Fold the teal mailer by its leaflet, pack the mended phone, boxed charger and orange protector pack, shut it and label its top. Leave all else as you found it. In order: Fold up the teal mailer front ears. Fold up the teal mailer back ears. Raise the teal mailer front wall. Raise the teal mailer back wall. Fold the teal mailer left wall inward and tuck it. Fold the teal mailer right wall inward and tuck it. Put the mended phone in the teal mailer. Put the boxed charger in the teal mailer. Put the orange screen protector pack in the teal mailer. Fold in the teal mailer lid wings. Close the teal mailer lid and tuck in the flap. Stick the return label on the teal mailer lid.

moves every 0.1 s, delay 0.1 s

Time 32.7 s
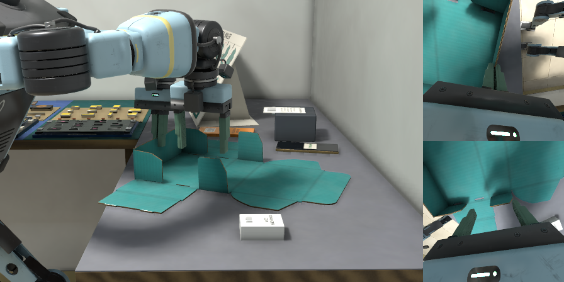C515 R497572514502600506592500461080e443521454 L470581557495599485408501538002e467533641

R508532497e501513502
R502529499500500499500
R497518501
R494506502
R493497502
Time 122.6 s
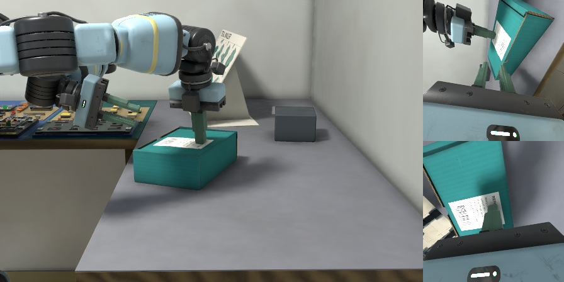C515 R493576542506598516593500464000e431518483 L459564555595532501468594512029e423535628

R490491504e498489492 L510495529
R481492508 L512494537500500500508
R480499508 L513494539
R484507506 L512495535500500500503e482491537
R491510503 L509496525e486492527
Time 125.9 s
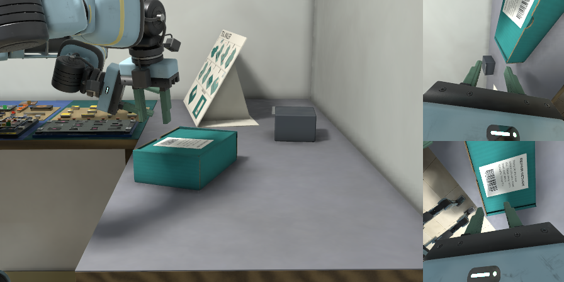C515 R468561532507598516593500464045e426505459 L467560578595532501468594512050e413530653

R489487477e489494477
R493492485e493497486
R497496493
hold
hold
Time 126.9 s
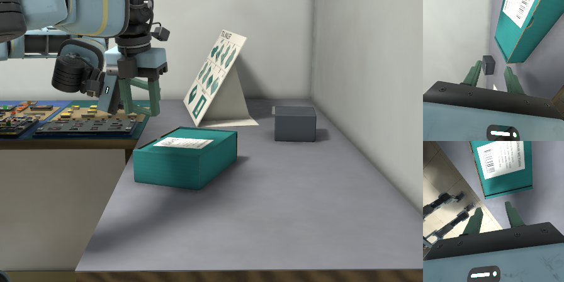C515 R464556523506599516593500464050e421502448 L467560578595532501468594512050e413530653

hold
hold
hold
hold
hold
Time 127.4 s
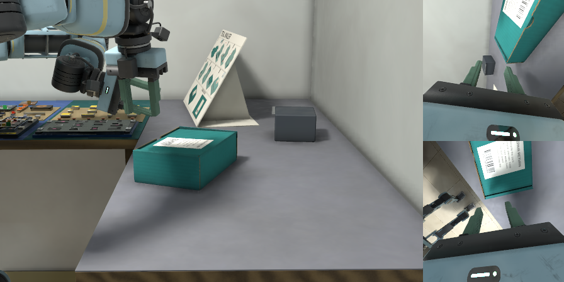C515 R464556523506599516593500464050e421502448 L467560578595532501468594512050e413530653

done
